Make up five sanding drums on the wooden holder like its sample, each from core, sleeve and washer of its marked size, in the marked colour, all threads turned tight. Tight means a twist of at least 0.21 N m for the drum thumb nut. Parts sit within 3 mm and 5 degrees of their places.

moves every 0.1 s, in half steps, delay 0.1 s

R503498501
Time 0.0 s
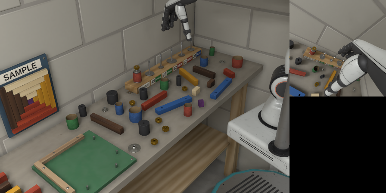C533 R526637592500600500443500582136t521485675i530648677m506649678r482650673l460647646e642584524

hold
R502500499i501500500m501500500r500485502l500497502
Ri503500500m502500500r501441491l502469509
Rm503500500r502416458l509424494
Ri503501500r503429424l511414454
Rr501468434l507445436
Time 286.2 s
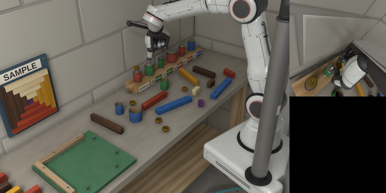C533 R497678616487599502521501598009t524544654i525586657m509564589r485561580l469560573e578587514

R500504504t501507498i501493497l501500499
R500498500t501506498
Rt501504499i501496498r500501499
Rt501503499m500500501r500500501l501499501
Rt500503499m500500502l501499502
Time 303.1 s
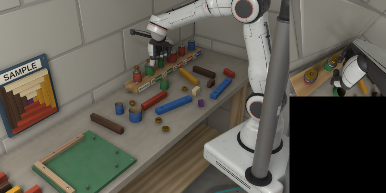C533 R500686612486599503522501598013t525540654i525588654m509561605r486557594l469556584e579587513

R489498531i499505502
R480498500i499505502
R471498493
R461498501t505502500
R465498515
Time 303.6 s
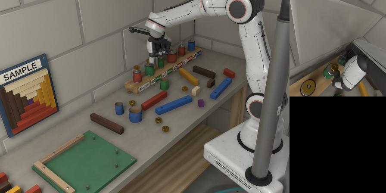C533 R497686618486599502521501598019t520537655i524593656m509562605r486557594l469556584e576589518

R477498527t507507499
R479498507t504509498
R478498473t502509498
R485498450t499504499
R501498445t498499500
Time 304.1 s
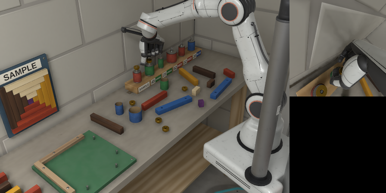C533 R489687619487599502522501598014t527542654i524593656m509562605r486557594l469556584e571591520

R515498468t497497500
R525498498
R537502506
R548500495i499497499
R543500480
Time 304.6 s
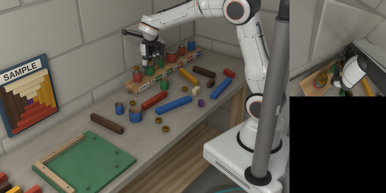C533 R491686613486599503520500598017t524541654i525597658m509562605r486557594l469556584e575589516

R531502472i500491497
R522498495i501491497
R525498529i501493497
R518500549i500497499
R504500555i500501501
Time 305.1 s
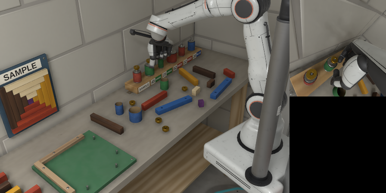C533 R500686613486599503521500598015t524540654i525591656m509561605r486557594l469556584e579587513

R489498531i500502501
R480498500i500502501
R470496491
R461498499t506501501
R460498513t510500502
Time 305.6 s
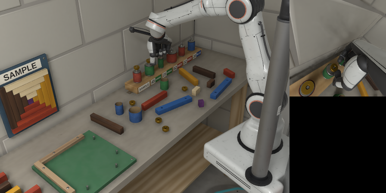C533 R498687619487599502521501598015t517541653i525592657m509562605r486557594l469556584e576589518

R462498523t512501502
R458498504t520504502
R452500479t525507501
R464502476502494499500t529510499
R505504485500482496500t505505498
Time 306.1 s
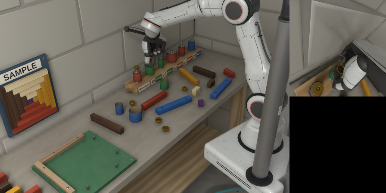C533 R490686618485599502520501598018t525537656i525592657m509562605r486557594l469556584e572590519

R529496492500466500500t495500499
R536494493499452503500t492498500
R528494495499448503500
R514494498501452502500
R504496500501458502500
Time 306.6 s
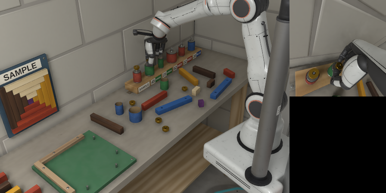C533 R494686616487599497485501599015t525541655i525592657m509562605r486557594l469556584e580587516

R502498499498460501500
R502498499499462503500
R503496501501464502500
R503496501501466502500
R500498500499474503500
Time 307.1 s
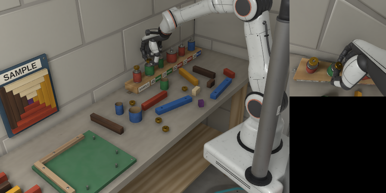C533 R495686616489599493449501586015t525541655i525592657m509562605r486557594l469556584e582587518

R502498499499488503500
R502498499499496503500
hold
hold
R503500497t499505500i500496500
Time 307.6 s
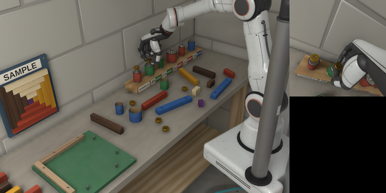C533 R494686616489599491439500579015t525541655i525592657m509562605r486557594l469556584e582588520

Ri500495500
Rt500505500i500495500
R502498499t500498500i500498500
Rt501506497i501492496m500500498r500500498l501500499
Rt502515493i503484492m500500496r500500496l501500496
Rt503519491i504482490m500500495r500500496
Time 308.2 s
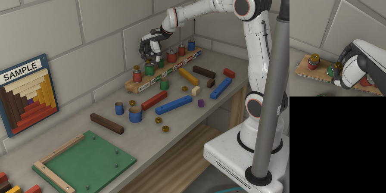C533 R494686616489599491439500579010t524544655i525588657m509561605r486557594l470556584e582588519

Rt502514494i503487493m500500495r500500496l501501496
Rt502514495i502486494m500500495r500500496l501501496
Rt502515494i502485493m500500496r500500496
Rm500500496r500501496l500501497
R502494499t502518493i503483492m500500496r500501496l500501497
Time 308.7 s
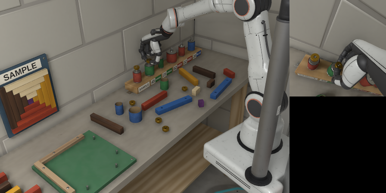C533 R494687616489599491439500579008t524545654i525587656m509562597r486557587l470557578e582588520

Rt503520491i504481490m500500496r500501496l500501497
Rt503522490i504479489m500501496r499501496l500501497
hold
Rt504523489i503478488m500502498r499502498l500501498
R504496498500508500500
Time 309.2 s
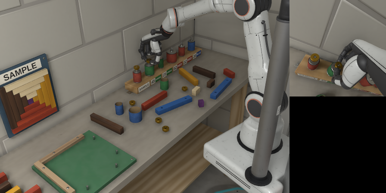C533 R494687616489599491439500579007t524546654i526586656m509562590r486558581l469559573e582588519

R504496498500518500500
R501496497500526500500r500502499
R500496496502528499500
R501496497502528499500
R501496497499528498500
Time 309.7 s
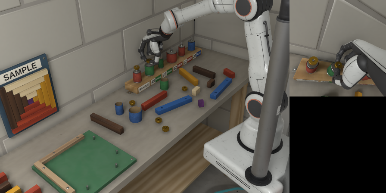C533 R495687616487599493454500589007t523546654i533585656m509564589r486560579l469559572e583587517

R501496497499528498500
R502496499502528499500t508522490i496478488m500500499
R502496499502530499500
R502496499499530498500t510522489i495479487
R500496500499528498500
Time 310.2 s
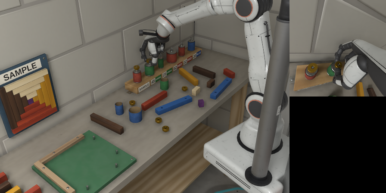C533 R495687616486599497479500598005t521547654i538583656m509564589r486561579l469559572e581587515

R504496500501528497500t510522489i494479486
R515498500501530497500t502520491i502479488
R515498500500532500500
R513498499500528500500
R512498502500518500500
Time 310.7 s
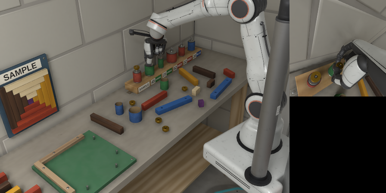C533 R493686615486599501506500600004t525548653i532584656m509564589r486561579l469559572e578588516

R513498501500512500500
R513498501498512501500
R513498501497512499500
R514498503500512500500t505520491
R514498503500516500500
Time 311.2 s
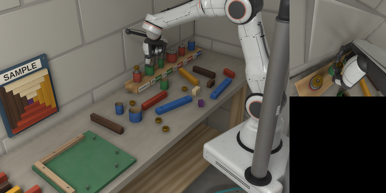C533 R493686615486599503518500598004t523549653i533583657m509564589r486561579l469559572e575588516

R515498500498524501500
R515498500498524501500
R515498500500518500500t504520491i496481488
R517498499500514500500
R521498498498512501500t500520491i499478488
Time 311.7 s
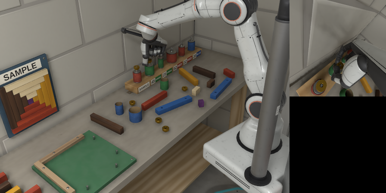C533 R492686616487599505533500594000t527552652i531582656m509564589r486561579l469559572e572590518

R527498493498514501500
R506496498501498502500
hold
Rt501518491i504482489
R515498494501502502500t500517492
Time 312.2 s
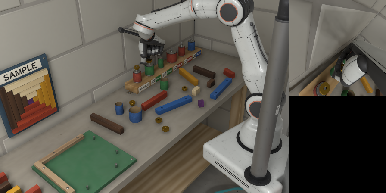C533 R491686617488599505534499594000t528559651i527574654m509564588r486561579l469559572e570591519

hold
R502498499500500500500t500517491i504482489
Rt500517491i504481489
R506500498
Rt501518490
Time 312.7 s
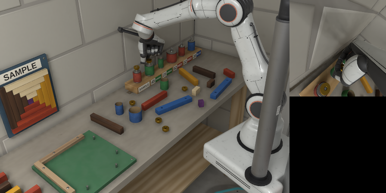C533 R490685617488599505534499594000t527560652i527574655m509564588r486561579l469559572e569591520

Ri504480488
R502498499
Ri504481488
hold
Rt501517489i504482488
Rt501516489i504483488
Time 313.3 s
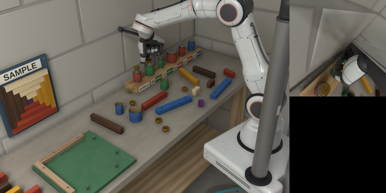C533 R490685617488599505534499594000t527559652i527574655m509564588r486561579l469559572e569591520

Rt501514490i504485489m500500501l500500501
Rt499503495i502496495m500499505r500499502l501498503
Rt498486501i499514501m500499506r500497509l501497507
Rt497476505i497524503m500500510r500498508l500498507
Rt498478505i497522504m500500509r500498510l500499505
Rt499488502i498511502m500500509
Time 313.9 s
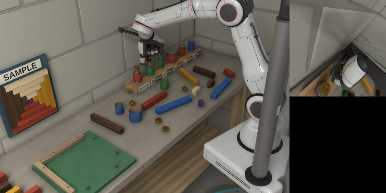C533 R490685617488599505534499594014t525542654i525591656m509563597r486558588l469557579e569591520

Rt500498499i500501500m500499506r500499504l500500502
Rt500502499r500500502l501500502
Rt500502500i500498500l501500502
Rt500502500i500498500l501500502
hold
Rt500501500l500499502
Rt500501500
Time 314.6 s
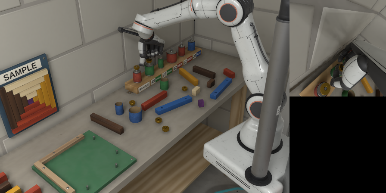C533 R490685617488599505534499594018t524538654i525594657m509562605r486557594l470556584e569591520

Rt500501500l501499501
Rt500501500i500499499
R504500500t500501500
R506500500501502502500i500499500
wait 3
R508482494t499497501i499502500
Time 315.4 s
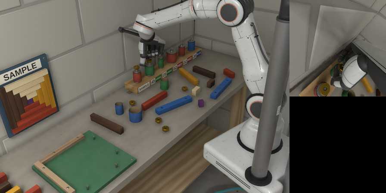C533 R490686617487599506535499594017t524540654i525594657m509562605r486557594l470555584e569591519

R514466488t499497500
R514460472t500498500
R513468453
R515484427
R517500406
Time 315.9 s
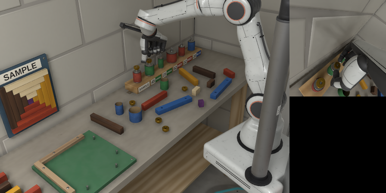C533 R493679611487599506535499594020t524537655i524596657m509562605r486557594l470555584e574588514

R519514390
R521522380497502499500
R523528380
R523530380
R521532380497502499500
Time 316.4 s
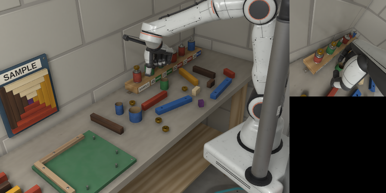C533 R498683581487599507536498593020t524537655i524596657m509562605r486557594l470555584e587584502

R521532379
R521532379
R523532380
R521534380495502498500
R520532383
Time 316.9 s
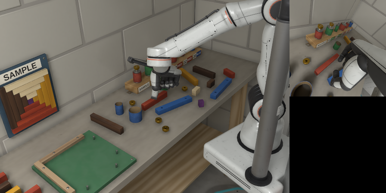C533 R503691548486599508537498593020t524537655i524596657m509562605r486557594l470555584e596583497

R519530390
R518528397
R517524412
R514520429496500500500
R510514450
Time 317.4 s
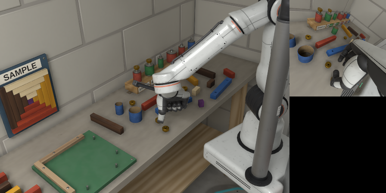C533 R508699518487599508538497592020t524537655i524596657m509562605r486557594l470555584e595583496

R508510466
R504504483
hold
hold
hold
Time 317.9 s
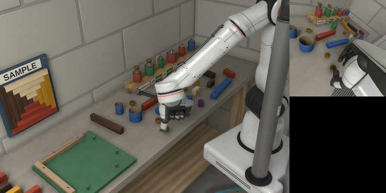C533 R510702510487599507538499592020t524537655i524596657m509562605r486557594l470555584e594583495

hold
hold
R501500502
hold
R501500502
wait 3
R497500503
R495502504
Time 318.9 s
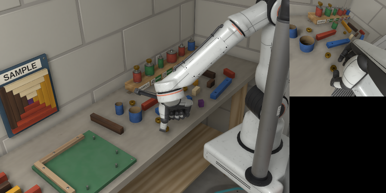C533 R509702510487599506538499592020t524537655i524596657m509562605r486557594l470555584e594583495

R495504504
R497506503
R501508502
R501510502
R501510502
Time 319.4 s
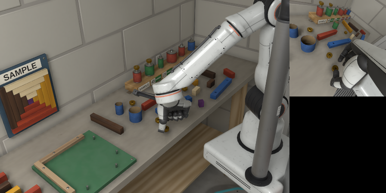C533 R508704511487599506538499592020t524537655i524596657m509562605r486557594l470555584e592583494

R501508502
R503508501
R503510501
R503510501
R501508502
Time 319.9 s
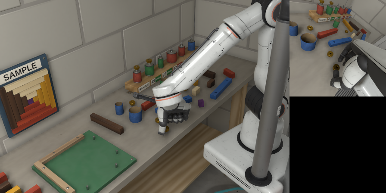C533 R508706511487599506538499592020t524537655i524596657m509562605r486557594l470555584e590583494

R501508502
R503508501
R503510501
R500510500
R501508502
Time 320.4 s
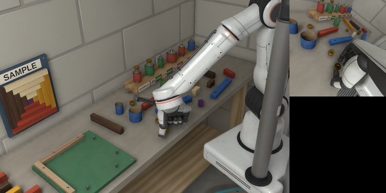C533 R508709511487599506538499592020t524537655i524596657m509562605r486557594l470555584e588584493

R503508501
R503508501
R500508500
R503498501
R503498501
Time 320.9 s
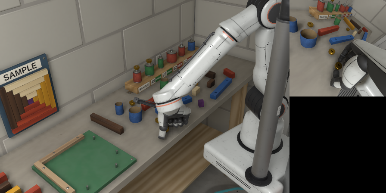C533 R508711511487599506538499592020t524538654i524596656m509562605r486557594l470555584e586584493

hold
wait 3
Rt500505500i500497500
Rt500506500i500495500
R501500502i501495500
Ri500495500
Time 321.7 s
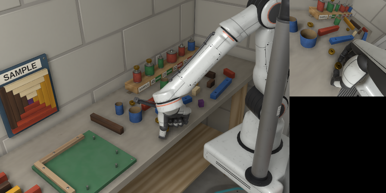C533 R508711511487599506538499592015t524541654i524593657m509562605r486557594l470555584e587584493

Ri500495500
Rt500501500i500495500
Rt500498500i500499500
R500502500t500501499i500498498m500500499r500500499l500500499
Rt501504498i501495497m500500496r500500496l500500496
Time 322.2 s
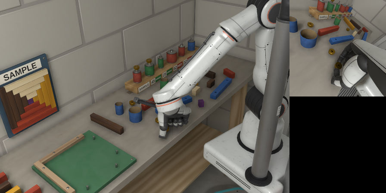C533 R508711511487599506538499592011t524542654i525588657m509562605r486557594l470555584e587584493

Rt501506498i501494497m500500495l501500496
R503500501m500500495r500500496l501501496
Rt501507498i501494498m500500495r500500496l501501496
Rm500500496r500500496
R501500502i501493498m500500496r500501496l500501497
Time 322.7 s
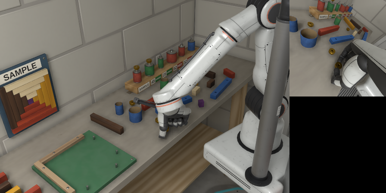C533 R508712511487599506538499592009t525544653i525587656m509562597r486557587l470556578e586584493

R501502502m500500496r499501496l500501497
Rm500500496r499501496l500501497
Rm500500496r499501496l500501497
hold
Rm500502498r500502498l500501498
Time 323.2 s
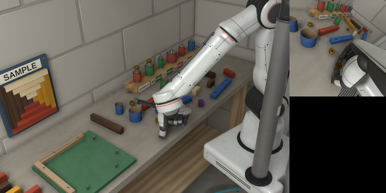C533 R508712511487599506538499592009t525544653i525586656m509562591r486558581l469558574e586584493

hold
hold
R501492502m500501499r499502499l500501500
R502484504
R502480510
R501478519
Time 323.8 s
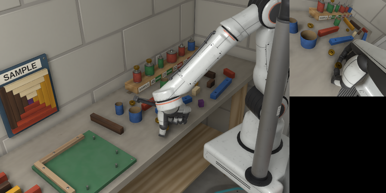C533 R508710511487599506538499593010t525544654i525586656m509564589r485561580l468560572e588584493

R501478534
R504478550
R505476569500498500500
R504472587
R505468606500496500500
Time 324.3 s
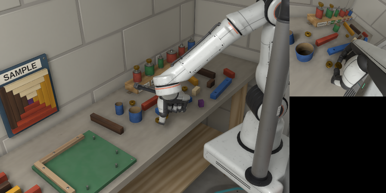C533 R508703525487599505537500593010t525544654i525586656m509564589r485561580l468560572e594583496

R506466617502496499500
R506464623504496500500
R504464624504496500500
R507464625504494500500
R507464625504494500500
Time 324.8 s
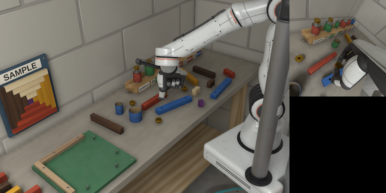C533 R510694557488599503532501595010t525544654i525586656m509564589r485561580l468560572e599583496

R507466621504496500500
R506466623505496502500
R506466623505494502500
R506464623504494500500
R505464626504496500500
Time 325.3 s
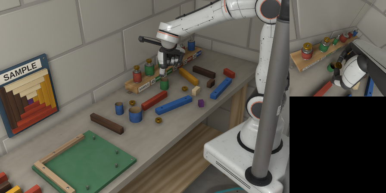C533 R511685592487599502526502596010t525544654i525586656m509564589r485561580l468560572e594583499

R505466620504496500500
R505470615
R505476611505498502500
R505486594
R504492576503498501500
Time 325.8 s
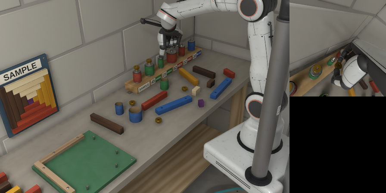C533 R512678623487599502523501597010t525544654i525586656m509564589r485561580l468560572e584586512

R501502549
R502510530
R502508514
R502502504
R501498497503500501500
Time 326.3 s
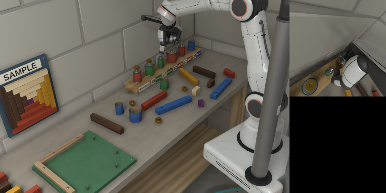C533 R513679634487599502522501598010t525544654i525586656m509564589r485561580l468560572e580588520

R501498497
hold
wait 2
R501498497
hold
R501498497
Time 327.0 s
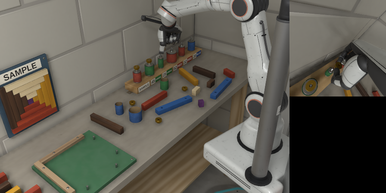C533 R512679634487599503522500598010t525544654i525586656m509564589r485561580l468560572e580588520

hold
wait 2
R499498498
R496498495
R493500494
R494500496
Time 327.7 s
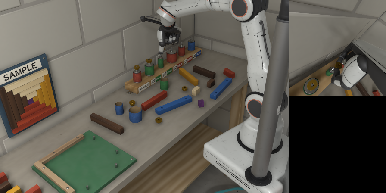C533 R511679633487599503522500598010t525544654i525586656m509564589r485561580l468560572e580588520

R495502498
R497506497
R498508496
R501508497
R502508499
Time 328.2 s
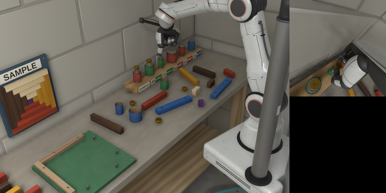C533 R510681633487599503522500598010t525544654i525586656m509564589r485561580l468560572e579589520

R502508499
R502506499
R502506499
R502508499
R502510499
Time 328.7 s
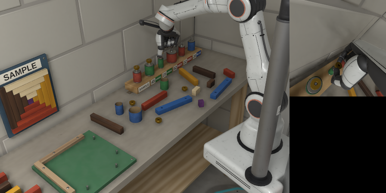C533 R510684633487599503522500598010t525544654i525586656m509564589r485561580l468560572e579589521

R502506499
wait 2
Rt500503499i501497499
Rt500500501i500499500
Rt500499500i500501500
Rt500499500i499502500
Rt500498500i500502500
Rt500497500i500503500
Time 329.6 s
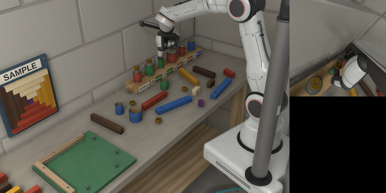C533 R510685633487599503522500598013t524542654i525587656m509564589r485561580l468560572e578589521

Rt500497500i500503500
Ri499503500m500499502r500499502l500499502
Rt500501500i499503500m500499508r500498506l500500504
Rr500498505l501498505
Ri500501500m500500509r500498509l502497508
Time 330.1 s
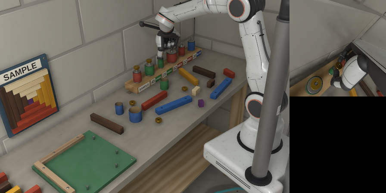C533 R510685633487599503522500598017t524539654i524592656m509563592r485559582l468559574e578589522

Rm499499508
Rm499499507r500499507l500500504
Rm500500503r500500503l500500503
Rm500500502r500500502
R516498496m500500502
